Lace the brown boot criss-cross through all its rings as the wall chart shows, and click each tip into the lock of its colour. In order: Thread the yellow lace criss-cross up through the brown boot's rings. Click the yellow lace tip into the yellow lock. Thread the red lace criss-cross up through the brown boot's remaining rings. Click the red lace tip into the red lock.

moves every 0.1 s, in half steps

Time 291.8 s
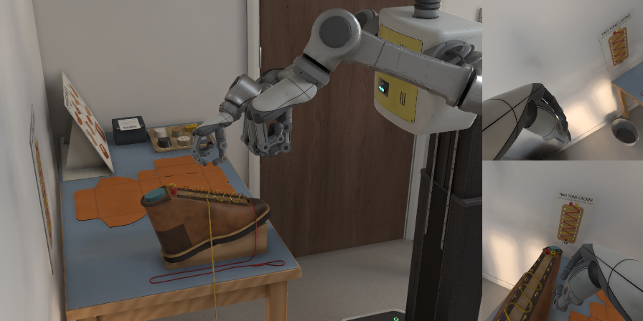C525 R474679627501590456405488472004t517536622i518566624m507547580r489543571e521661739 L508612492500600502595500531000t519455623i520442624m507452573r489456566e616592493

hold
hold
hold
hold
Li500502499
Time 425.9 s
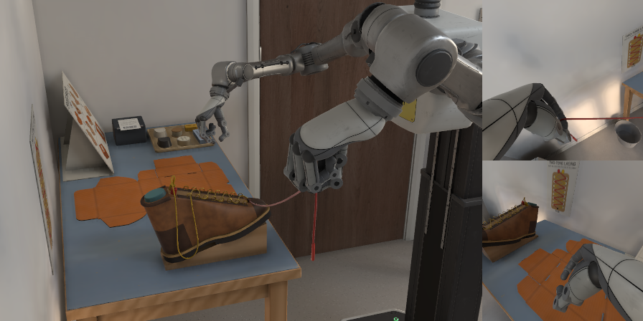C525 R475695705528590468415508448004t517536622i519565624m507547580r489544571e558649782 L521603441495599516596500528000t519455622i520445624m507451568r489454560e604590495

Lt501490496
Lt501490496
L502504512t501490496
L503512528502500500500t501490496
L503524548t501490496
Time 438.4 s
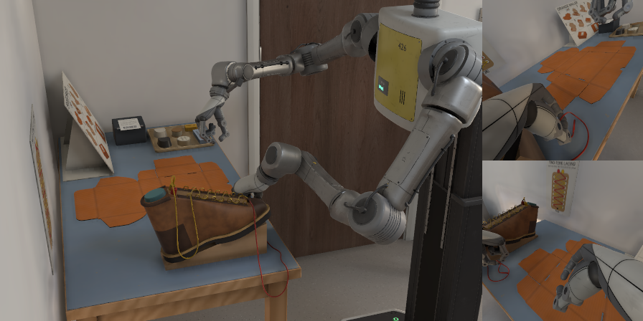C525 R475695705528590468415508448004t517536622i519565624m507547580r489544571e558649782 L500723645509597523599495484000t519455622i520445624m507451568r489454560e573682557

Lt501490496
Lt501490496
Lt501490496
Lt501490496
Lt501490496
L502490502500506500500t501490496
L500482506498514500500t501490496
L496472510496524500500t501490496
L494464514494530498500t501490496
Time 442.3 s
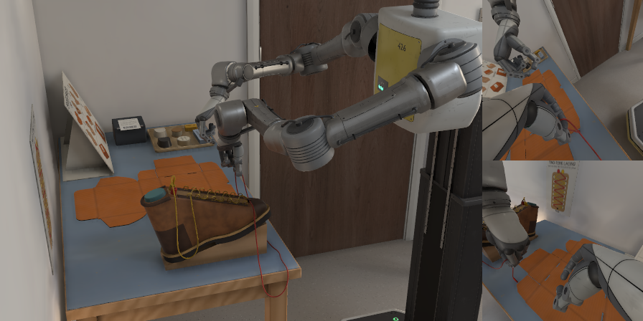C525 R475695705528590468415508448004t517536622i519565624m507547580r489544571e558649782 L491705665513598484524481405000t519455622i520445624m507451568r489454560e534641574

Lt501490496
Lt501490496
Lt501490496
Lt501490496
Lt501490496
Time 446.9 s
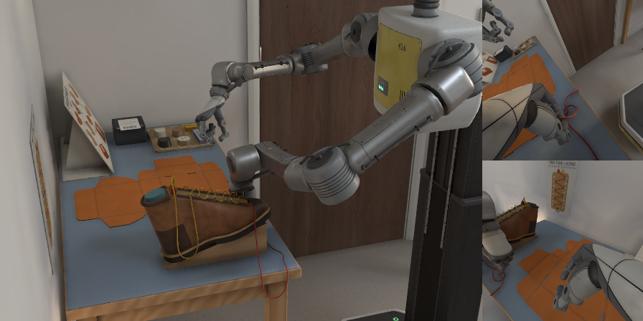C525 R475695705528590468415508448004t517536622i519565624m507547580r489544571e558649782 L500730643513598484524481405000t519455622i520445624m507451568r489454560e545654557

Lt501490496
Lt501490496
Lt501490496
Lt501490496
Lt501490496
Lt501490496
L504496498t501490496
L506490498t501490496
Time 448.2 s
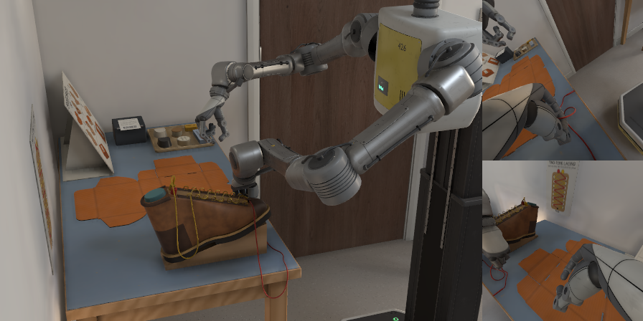C525 R475695705528590468415508448004t517536622i519565624m507547580r489544571e558649782 L501727642513598484524481405000t519455622i520445624m507451568r489454560e546653554

L508484498t501490496
L508484498t501490496
L508482498t501490496
L508484496t501490496
L508484496t501490496
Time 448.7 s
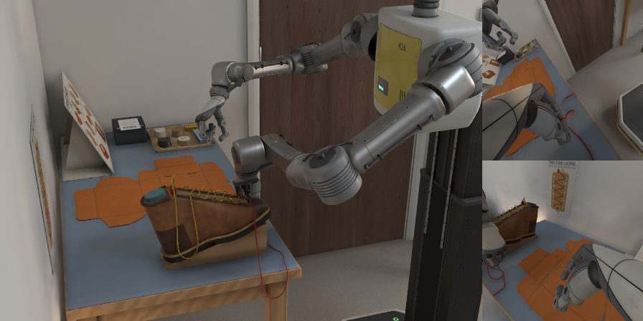C525 R475695705528590468415508448004t517536622i519565624m507547580r489544571e558649782 L503723642513598484524481405000t519455622i520445624m507451568r489454560e546651553

L508486498t501490496
Lt501490496
Lt501490496
Lt501490496
Lt501490496
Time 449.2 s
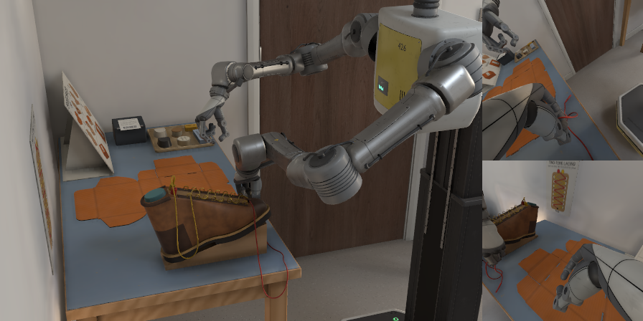C525 R475695705528590468415508448004t517536622i519565624m507547580r489544571e558649782 L504721642513598484524481405000t519455622i520445624m507451568r489454560e546651552

Lt501490496
Lt501490496
Lt501490496
Lt501490496
Lt501490496
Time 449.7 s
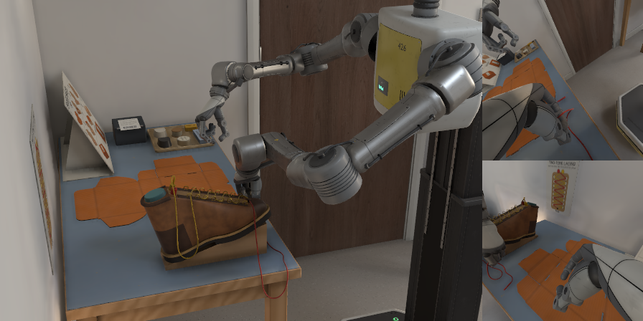C525 R475695705528590468415508448004t517536622i519565624m507547580r489544571e558649782 L504721642513598484524481405000t519455622i520445624m507451568r489454560e546651552

Lt501490496
Lt501490496
Lt501490496
Lt501490496
Lt501490496
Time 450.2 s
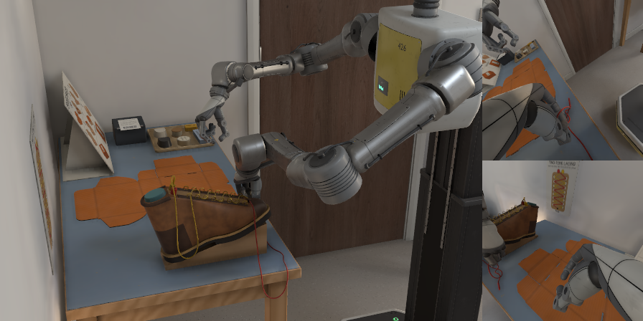C525 R475695705528590468415508448004t517536622i519565624m507547580r489544571e558649782 L504721642513598484524481405000t519455622i520445624m507451568r489454560e546651552

Lt501490496
Lt501490496
Lt501490496
Lt501490496
Lt501490496
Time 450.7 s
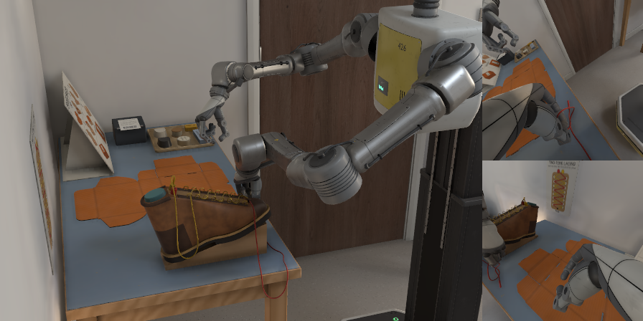C525 R475695705528590468415508448004t517536622i519565624m507547580r489544571e558649782 L504721642513598484524481405000t519455622i520445624m507451568r489454560e546651552

Lt501490496
Lt501490496
Lt501490496
Lt501490496
Lt501490496
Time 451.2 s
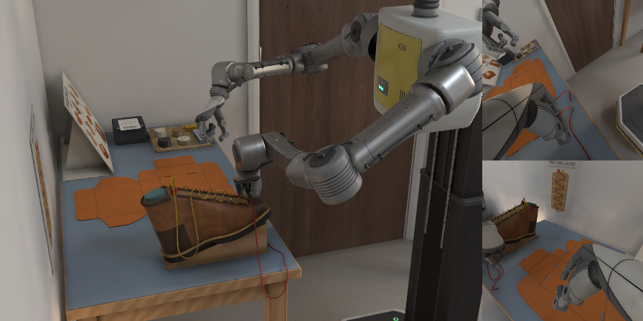C525 R475695705528590468415508448004t517536622i519565624m507547580r489544571e558649782 L504721642513598484524481405000t519455622i520445624m507451568r489454560e546651552

Lt501490496
Lt501490496
Lt501490496
Lt501490496
Lt501490496
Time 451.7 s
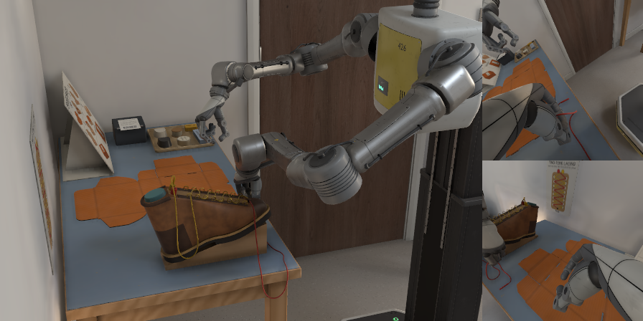C525 R475695705528590468415508448004t517536622i519565624m507547580r489544571e558649782 L504721642513598484524481405000t519455622i520445624m507451568r489454560e546651552

Lt501490496
Lt501490496
Lt501490496
Lt501490496
Lt501490496
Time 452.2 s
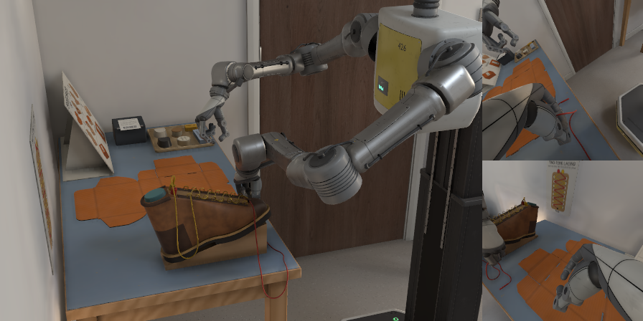C525 R475695705528590468415508448004t517536622i519565624m507547580r489544571e558649782 L504721642513598484524481405000t519455622i520445624m507451568r489454560e546651552

Lt501490496
L500498498t501490496
L492496498t501490496
L484496500t501490496
L480496501t501490496
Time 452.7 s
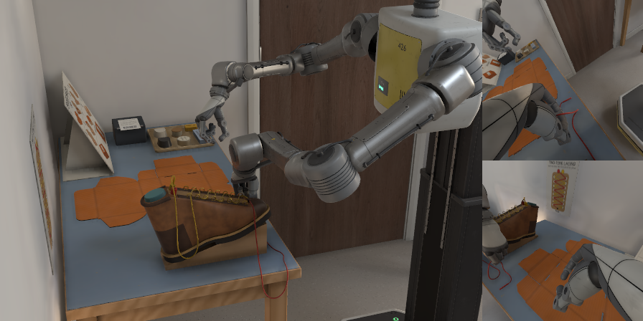C525 R475695705528590468415508448004t517536622i519565624m507547580r489544571e558649782 L501721642514598484524481405000t519455622i520445624m507451568r489454560e545650553

L478496501t501490496
L478496501t501490496
L480494501t501490496
L480494501t501490496
L480496499t501490496
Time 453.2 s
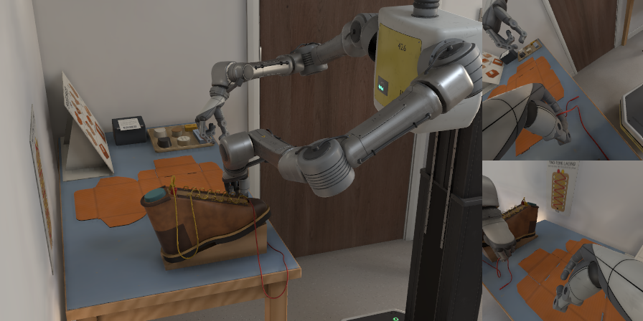C525 R475695705528590468415508448004t517536622i519565624m507547580r489544571e558649782 L495720642514598484524481405000t519455622i520445624m507451568r489454560e543648556

L480496499t501490496
L480496501t501490496
L480496501t501490496
L480496501t501490496
L480494501t501490496
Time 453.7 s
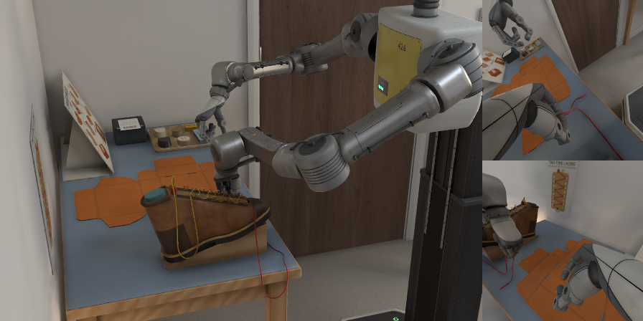C525 R475695705528590468415508448004t517536622i519565624m507547580r489544571e558649782 L489720643514598484524481405000t519455622i520445624m507451568r489454560e541647560

L480494501t501490496
L480496501t501490496
L484496500t501490496
Lt501490496
Lt501490496
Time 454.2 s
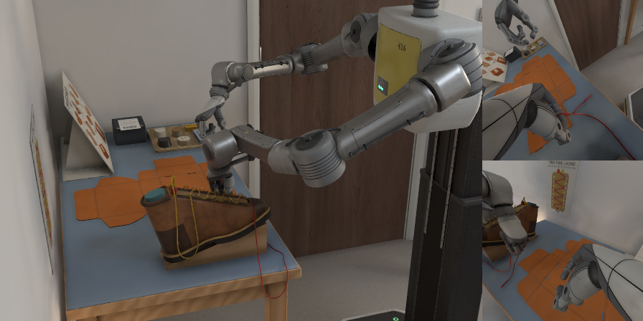C525 R475695705528590468415508448004t517536622i519565624m507547580r489544571e558649782 L484719643514598484524481405000t519455622i520445624m507451568r489454560e539646563

Lt501490496
L502498498t501490496
Lt501490496
Lt501490496
Lt501490496
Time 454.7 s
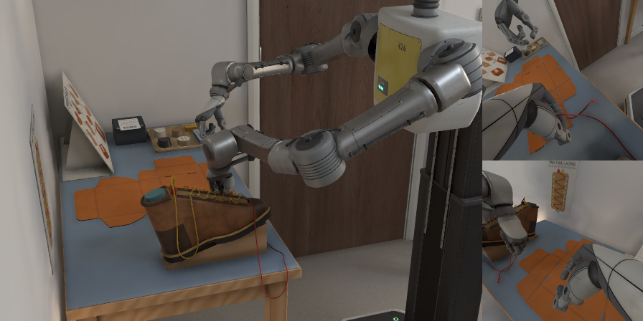C525 R475695705528590468415508448004t517536622i519565624m507547580r489544571e558649782 L484719643513598484524481405000t519455622i520445624m507451568r489454560e539646563

Lt501490496
Lt501490496
Lt501490496
Lt501490496
Lt501490496
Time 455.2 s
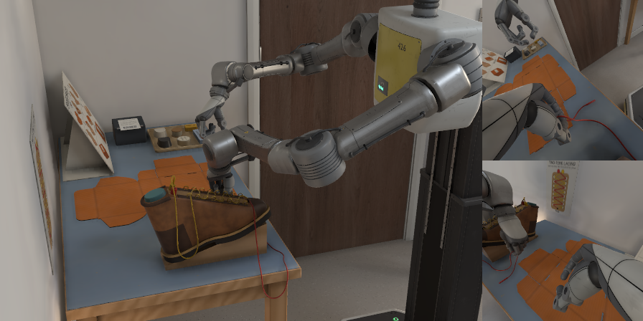C525 R475695705528590468415508448004t517536622i519565624m507547580r489544571e558649782 L484719643513598484524481405000t519455622i520445624m507451568r489454560e539646563

Lt501490496
Lt501490496
Lt501490496
Lt501490496
Lt501490496
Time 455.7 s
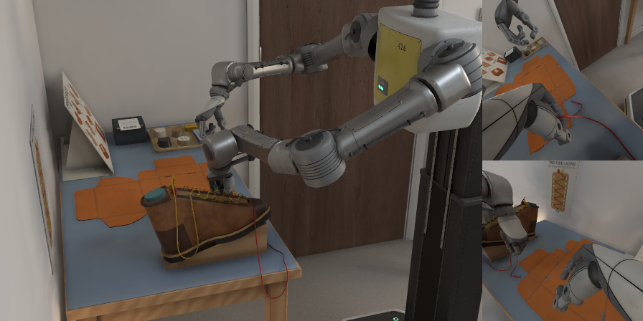C525 R475695705528590468415508448004t517536622i519565624m507547580r489544571e558649782 L484719643513598484524481405000t519455622i520445624m507451568r489454560e539646563

Lt501490496
Lt501490496
Lt501490496
Lt501490496
Lt501490496
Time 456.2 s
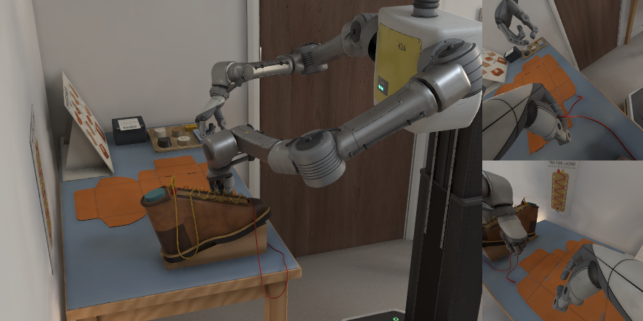C525 R475695705528590468415508448004t517536622i519565624m507547580r489544571e558649782 L484719643513598484524481405000t519455622i520445624m507451568r489454560e539646563

Lt501490496
Lt501490496
Lt501490496
Lt501490496
Lt501490496
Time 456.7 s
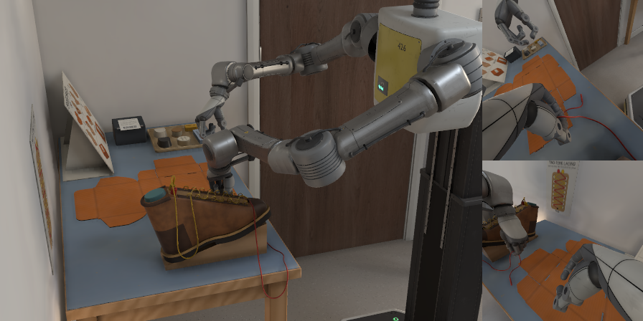C525 R475695705528590468415508448004t517536622i519565624m507547580r489544571e558649782 L484719643513598484524481405000t519455622i520445624m507451568r489454560e539646563

Lt501490496
Lt501490496
Lt501490496
Lt501490496
Lt501490496
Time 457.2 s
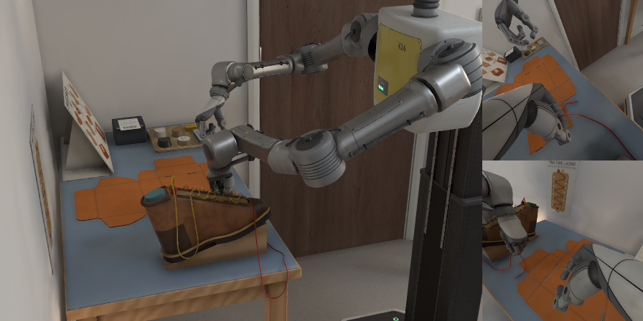C525 R475695705528590468415508448004t517536622i519565624m507547580r489544571e558649782 L484719643513598484524481405000t519455622i520445624m507451568r489454560e539646563

Lt501490496
Lt501490496
Lt501490496
Lt501490496
Lt501490496
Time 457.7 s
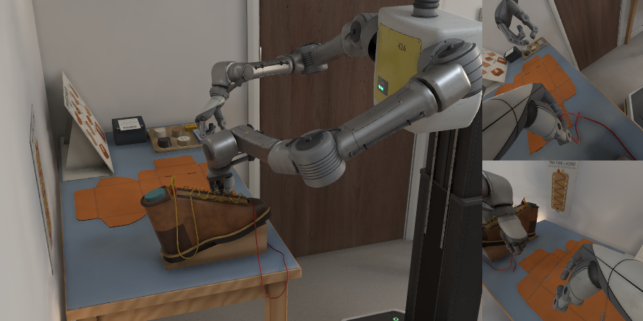C525 R475695705528590468415508448004t517536622i519565624m507547580r489544571e558649782 L484719643513598484524481405000t519455622i520445624m507451568r489454560e539646563

Lt501490496
Lt501490496
Lt501490496
Lt501490496
Lt501490496
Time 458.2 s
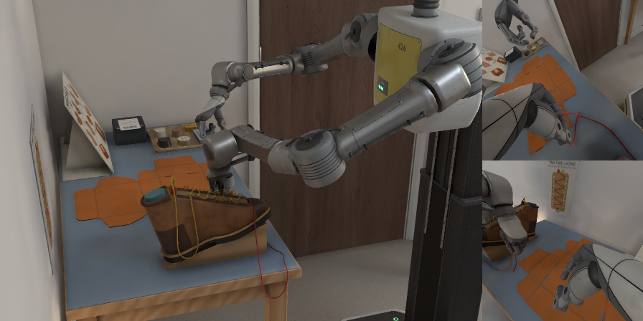C525 R475695705528590468415508448004t517536622i519565624m507547580r489544571e558649782 L484719643513598484524481405000t519455622i520445624m507451568r489454560e539646563

Lt501490496
Lt501490496
Lt501490496
Lt501490496
Lt501490496
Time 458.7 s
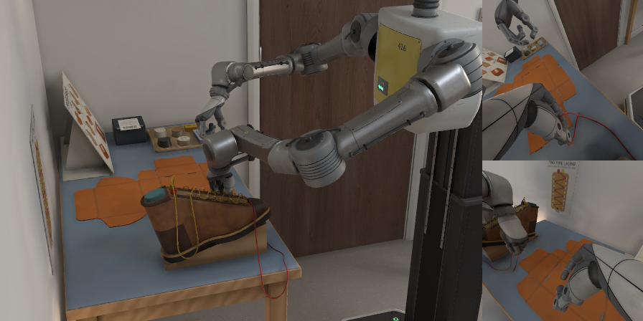C525 R475695705528590468415508448004t517536622i519565624m507547580r489544571e558649782 L484719643513598484524481405000t519455622i520445624m507451568r489454560e539646563

Lt501490496
Lt501490496
Lt501490496
Lt501490496
Lt501490496
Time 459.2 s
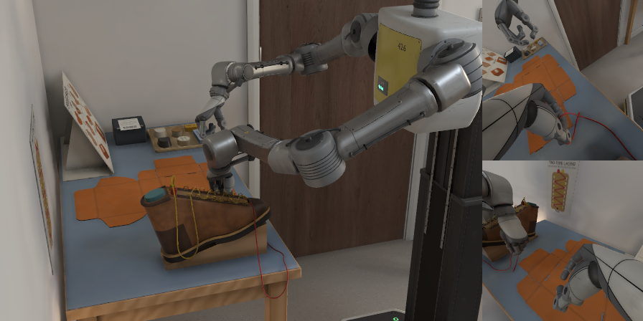C525 R475695705528590468415508448004t517536622i519565624m507547580r489544571e558649782 L484719643513598484524481405000t519455622i520445624m507451568r489454560e539646563

Lt501490496
Lt501490496
Lt501490496
Lt501490496
Lt501490496
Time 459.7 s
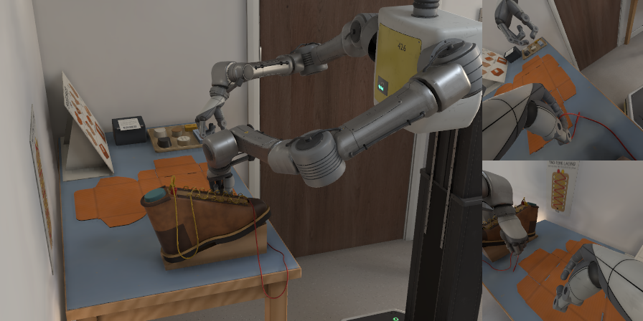C525 R475695705528590468415508448004t517536622i519565624m507547580r489544571e558649782 L484719643513598484524481405000t519455622i520445624m507451568r489454560e539646563

Lt501490496
Lt501490496
Lt501490496
Lt501490496
Lt501490496
L504498498t501490496
L512502496t501490496
L520508493t501490496
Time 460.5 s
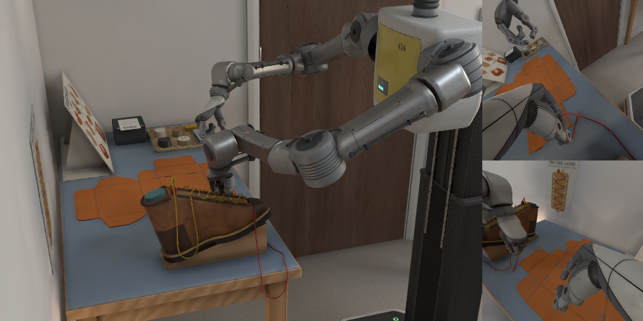C525 R475695705528590468415508448004t517536622i519565624m507547580r489544571e558649782 L485720643513598484524481405000t519455622i520445624m507451568r489454560e539646562

L524510491t501490496
L524512491t501490496
L524512493t501490496
L524512495t501490496
L522514497t501490496
